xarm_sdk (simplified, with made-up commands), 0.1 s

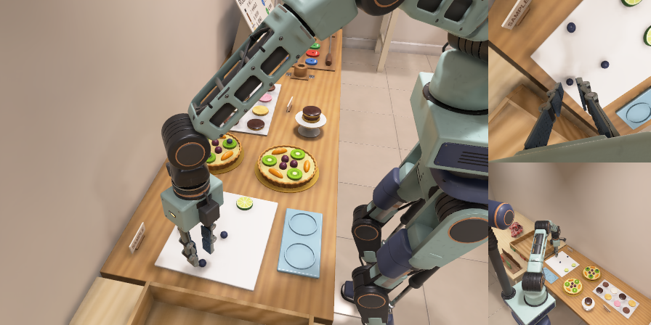R 517 365 59, -1 0 -100, -49 -87 1, 30. Base. Camera 336 775 678, 16 -74 -65, -97 -22 1
arm.set_servo_cartesian([517.2, 364.9, 59.4, 179.6, 0.2, -29.3])
arm.set_gripper_position(185)
base.move(0.0, 0.0, 0.0)

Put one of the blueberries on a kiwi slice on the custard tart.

arm.set_servo_cartesian([517.2, 364.9, 57.4, 179.7, 0.2, -29.4])
base.move(-0.2, -0.2, 0.0)
